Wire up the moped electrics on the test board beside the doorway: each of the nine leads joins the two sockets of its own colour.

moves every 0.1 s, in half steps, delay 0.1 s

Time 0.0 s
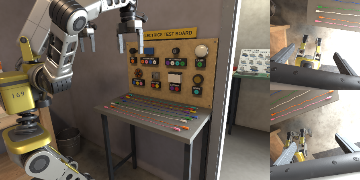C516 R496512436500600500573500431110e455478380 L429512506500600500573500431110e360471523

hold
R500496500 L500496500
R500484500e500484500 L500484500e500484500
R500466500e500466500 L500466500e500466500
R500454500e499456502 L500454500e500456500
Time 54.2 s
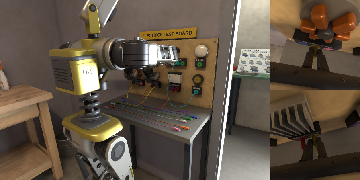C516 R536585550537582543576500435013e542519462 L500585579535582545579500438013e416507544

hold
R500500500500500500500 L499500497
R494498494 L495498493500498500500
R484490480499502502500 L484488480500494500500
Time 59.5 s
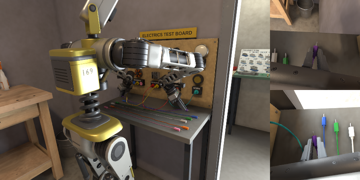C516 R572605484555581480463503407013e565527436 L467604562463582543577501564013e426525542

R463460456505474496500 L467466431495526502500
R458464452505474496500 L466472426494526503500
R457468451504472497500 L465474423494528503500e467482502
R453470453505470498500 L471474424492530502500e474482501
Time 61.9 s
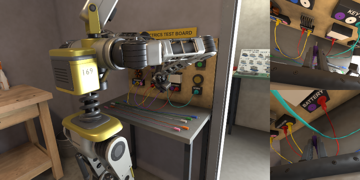C516 R544584516513574566568542440013e572510426 L532543522530584545584499446013e452494533

R552504543501492503500 L575484537506512497500e533500477
R546502533500494500500 L558494539504508497500e529508482
R537502520 L543498533504504497500e521512487
R522498510 L523500520503502499500
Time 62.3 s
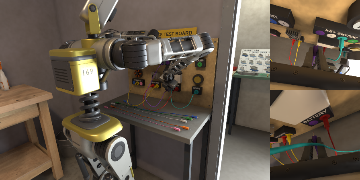C516 R555585525509574567571542444013e570507429 L548540530534582545580500440013e460494528

R506500501
hold
hold
R500500500
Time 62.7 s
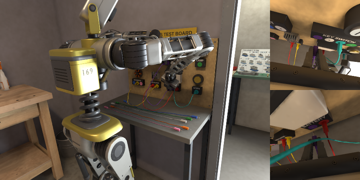C516 R556585525509574567571542444013e570506430 L549540531535582546579501439013e461495527

hold
hold
hold
hold
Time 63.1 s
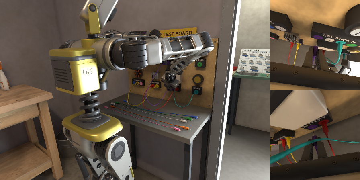C516 R556585525509574567571542444013e570506430 L549540531535582546579501439013e461495527

hold
hold
hold
hold
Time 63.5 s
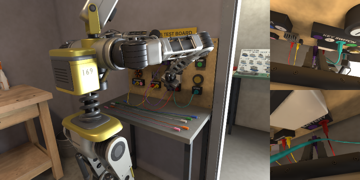C516 R556585525509574567571542444013e570506430 L549540531535582546579501439013e461495527

hold
hold
hold
hold
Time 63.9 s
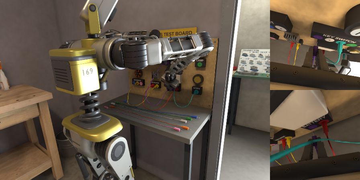C516 R556585525509574567571542444013e570506430 L549540531535582546579501439013e461495527

hold
hold
hold
R508500507 L507498508
R516500513499498502500e496496507 L513496514498502499500
